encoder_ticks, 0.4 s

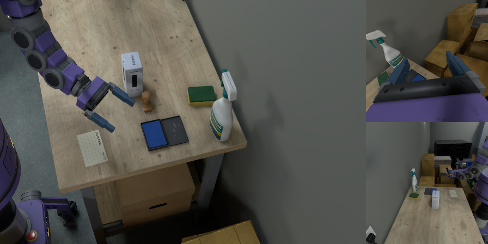R joints -32 16 -12 36 -94 19 17, 507 -24 234, 69 -67 -28, -70 -71 -3, 94. Torso joints 251. Base. Camera 430 -755 1347, 19 51 -84, 97 -25 6
1685,2225,1907,2458,984,2263,2237,94,251,0,0,2048

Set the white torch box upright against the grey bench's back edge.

1563,2274,1908,2452,974,2278,2321,94,251,0,0,2048
